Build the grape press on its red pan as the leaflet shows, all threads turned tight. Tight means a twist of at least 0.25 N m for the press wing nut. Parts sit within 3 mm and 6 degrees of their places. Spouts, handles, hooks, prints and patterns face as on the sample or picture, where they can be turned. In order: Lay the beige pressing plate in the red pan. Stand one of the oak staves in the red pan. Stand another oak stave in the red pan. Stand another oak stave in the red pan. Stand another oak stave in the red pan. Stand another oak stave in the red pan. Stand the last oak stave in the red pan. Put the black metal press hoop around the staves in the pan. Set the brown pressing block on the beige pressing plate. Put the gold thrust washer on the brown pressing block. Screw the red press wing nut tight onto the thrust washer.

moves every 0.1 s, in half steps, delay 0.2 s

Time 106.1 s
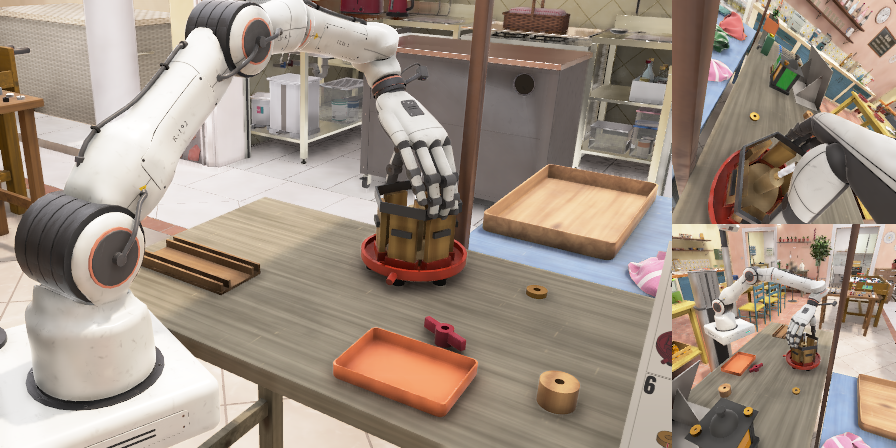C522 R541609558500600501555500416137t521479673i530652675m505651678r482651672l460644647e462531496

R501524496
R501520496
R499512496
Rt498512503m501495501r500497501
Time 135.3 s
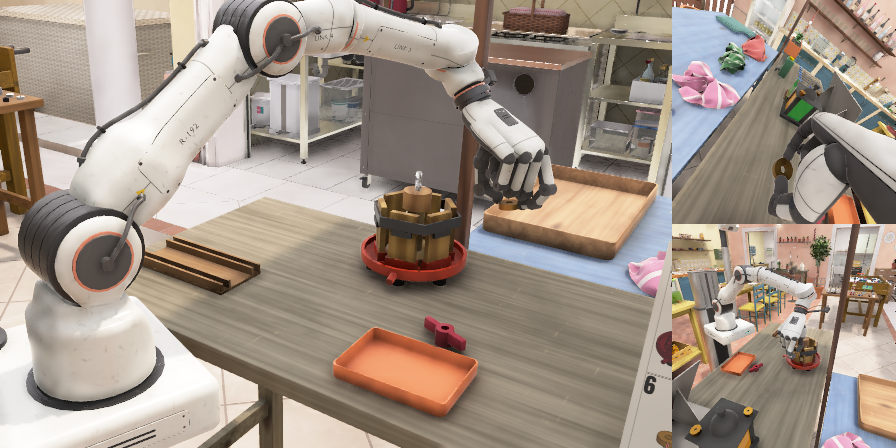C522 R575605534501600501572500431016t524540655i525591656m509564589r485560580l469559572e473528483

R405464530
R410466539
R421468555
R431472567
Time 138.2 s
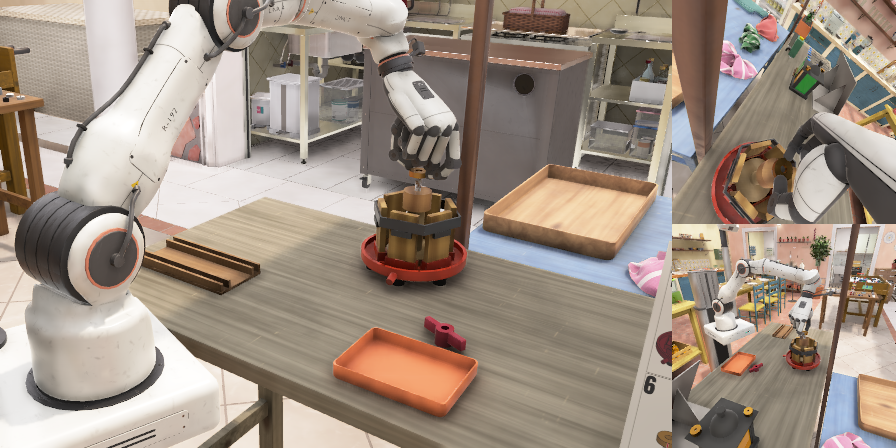C522 R539599557488599510571515431017t525540655i524591656m509564589r486561579l469559572e459521487

R501528496
R501526496
R501520496
R498514498
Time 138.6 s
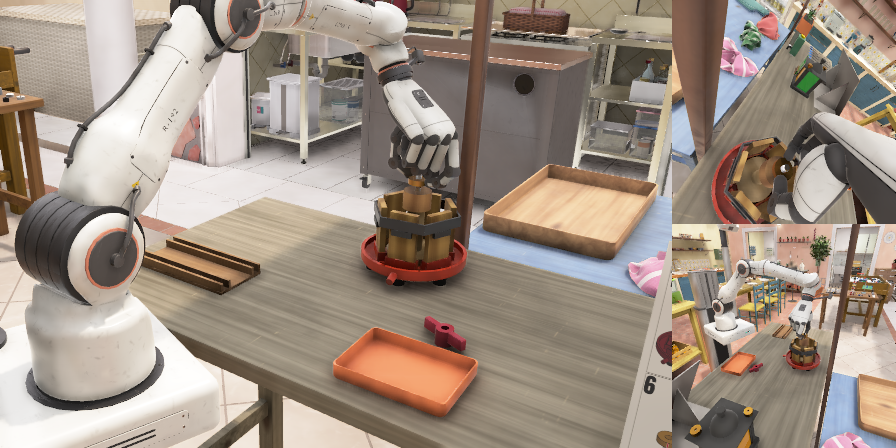C522 R539604557488599509571515431017t525540655i524591656m509564589r486561579l469559572e459521487

hold
hold
hold
R498500498t501508497i501494498
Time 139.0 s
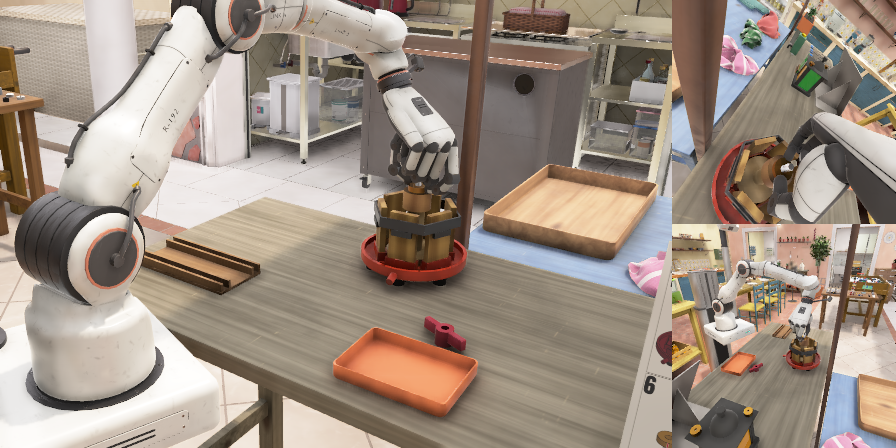C522 R539607557488599510571515431017t525540655i525591656m509564589r486561579l469559572e459521487

Rt500503499i500498499
Rt500499500i500501500
Rt500498500
Rt500498500i500502500
Rt500497500i500503500
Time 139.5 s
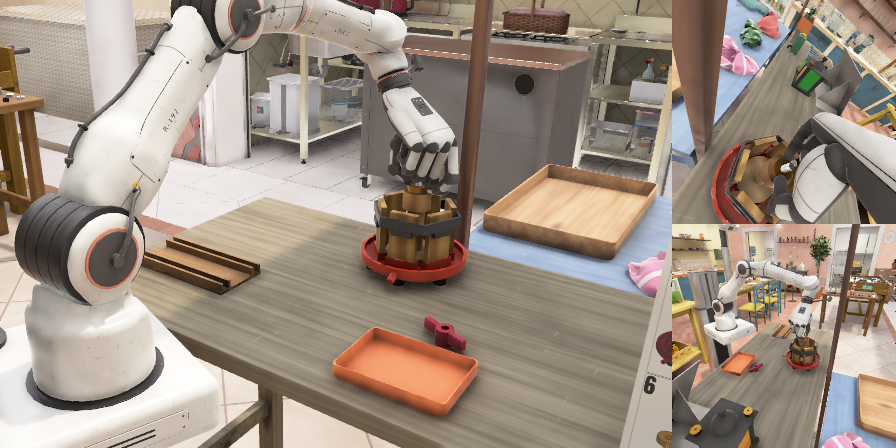C522 R539607557488599509571515431018t525539655i525592655m509564589r486561579l469559572e459521487

Rt499494500i499507501m500499503r500499502l500499502
Ri498509501m500499508
Ri498509502m500499508r500497508l501497507
Ri498508502m500500509r500498505l501499504
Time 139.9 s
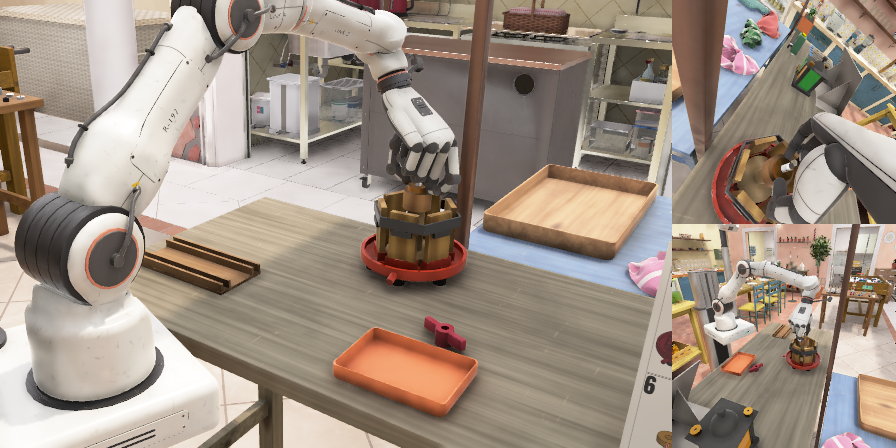C522 R539607557488599509571515431024t524535655i524595655m509563591r486561580l468559573e459521488

Rm500500508r500498509l501498507
Ri499505502m500499507r500499507l501499506
Ri500498500r500499506
Ri501496500r500500503
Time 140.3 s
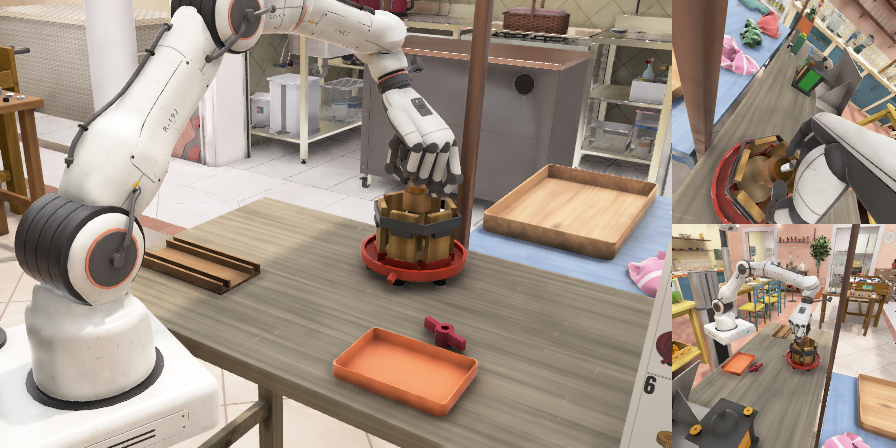C522 R539607557488599509571515431030t524532655i523604657m509563602r486558589l469556580e459521488

Ri501496499m500500501l501500501
hold
hold
R500486498
R500470498
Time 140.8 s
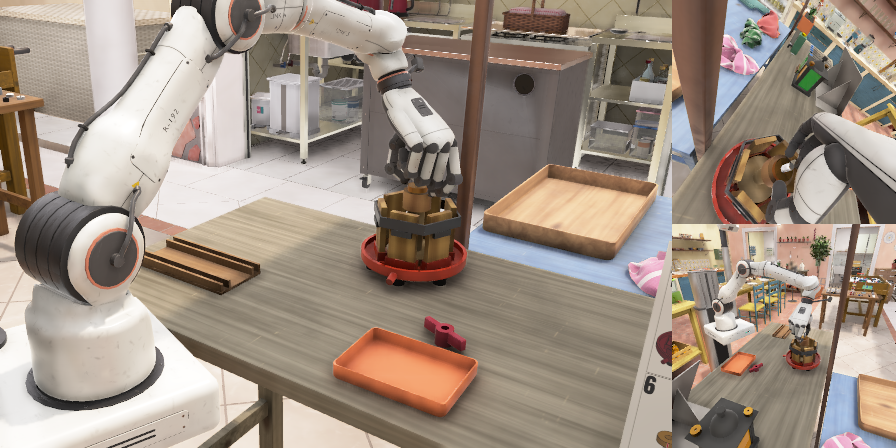C522 R539607557488599510571515431028t524532655i524600656m509562605r486557593l470556584e459521487

R499448496
R500434488500496500500
R505434460501480496500
R506450430503464494500
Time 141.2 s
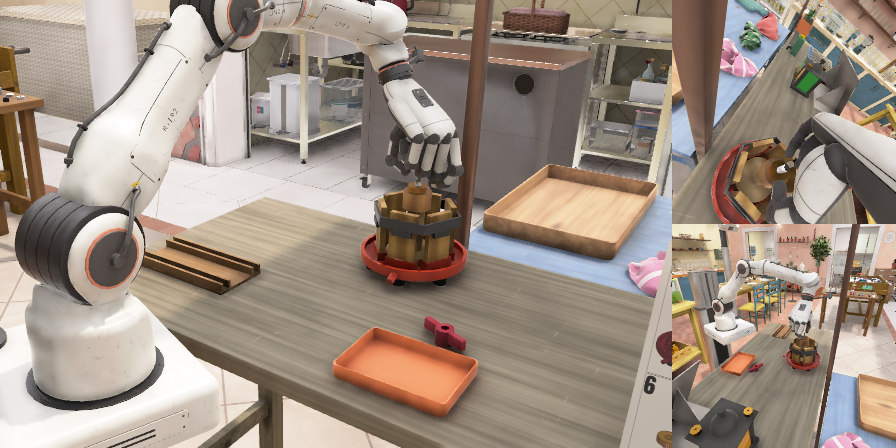C522 R539601557488599510571515431028t524532655i524600656m509562605r486557594l470556584e459521487

R507462406505454495500
R506474399505450493500
R507482394506446491500
R507486392506444491500
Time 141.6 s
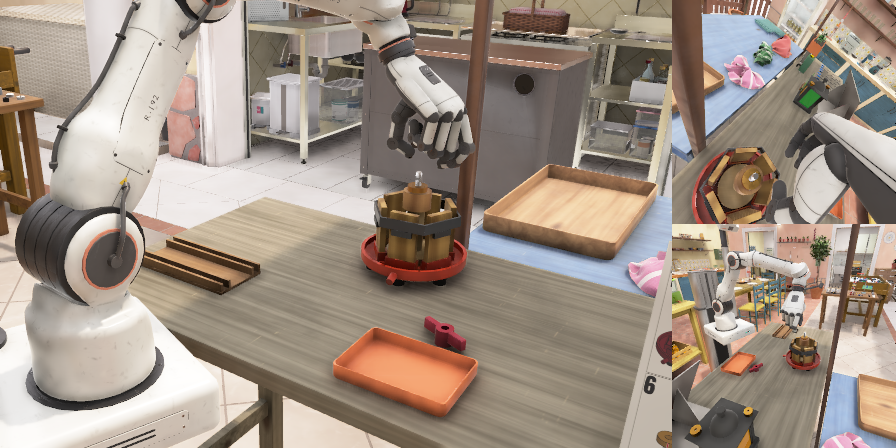C522 R540590544489599509585514450028t524532655i524600656m509562605r486557594l470556584e451508472

R509488394503446492500
R508490396503448492500
R507492406503452492500
R505496418503460492500
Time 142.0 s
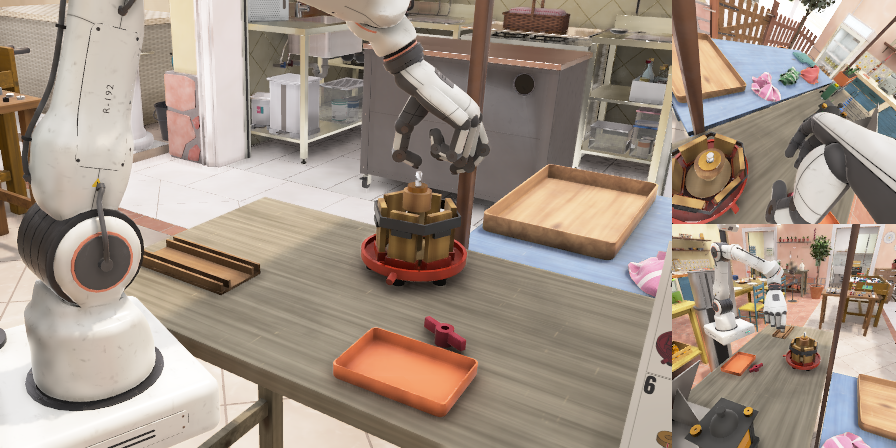C522 R542588522491599508599510489028t524532655i524600656m509562606r486557594l470556584e437499450

R505500426501464494500
R506512434501466496500
R505530438501468496500
R505542440501470496500
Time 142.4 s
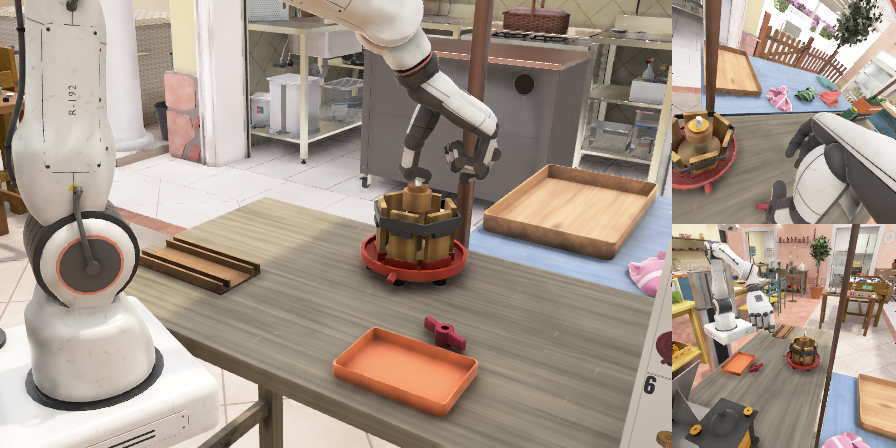C522 R543587504493599508597505522028t524532655i524600656m509562606r486557594l470556584e428497441

R504556446501474496500
R502570456501478496500
R502580468500484498500
R502584476500488498500
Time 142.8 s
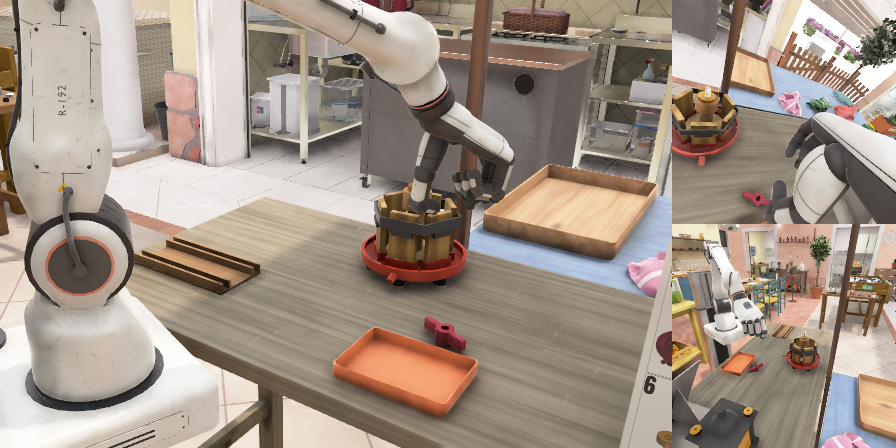C522 R544596491494600507590502544028t524532655i524600656m509562605r486557594l470556584e428497440

R501590482500492498500
R498588487500494498500
R497582493
R498576498
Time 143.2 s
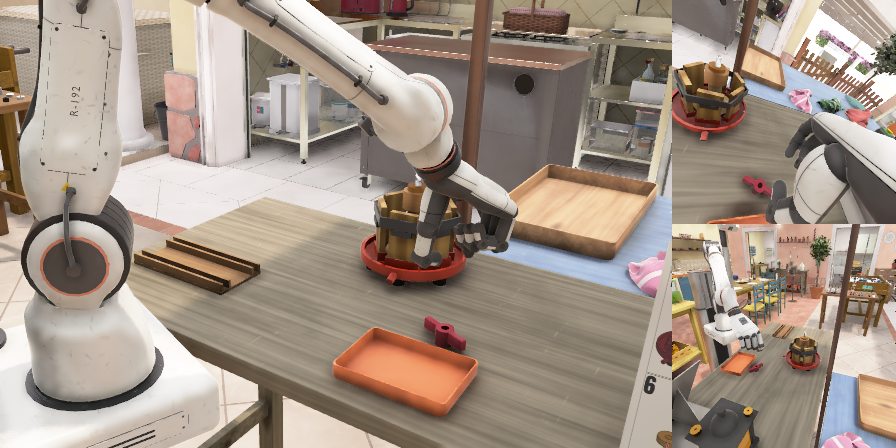C522 R545614486495600507585501553028t524532655i524600656m509562606r486557594l470556584e436498441

R498558500
R498538500
R498516500
hold
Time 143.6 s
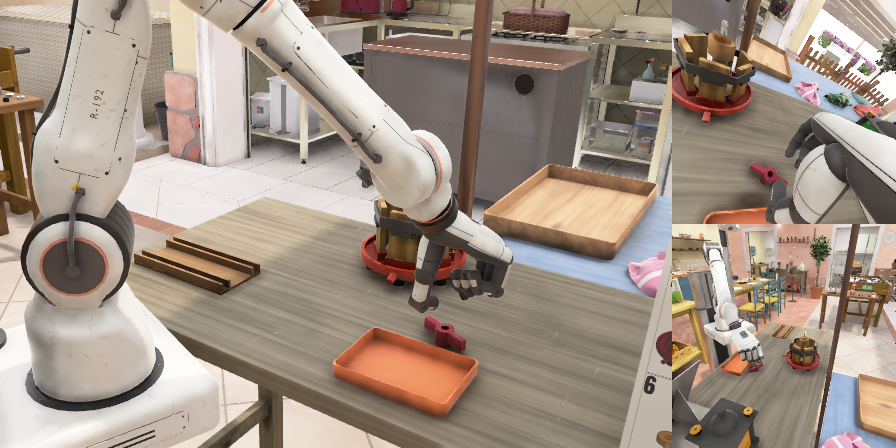C522 R545631485494600507584501554028t524532655i524600656m509562606r486557594l470556584e446500443

hold
hold
hold
hold
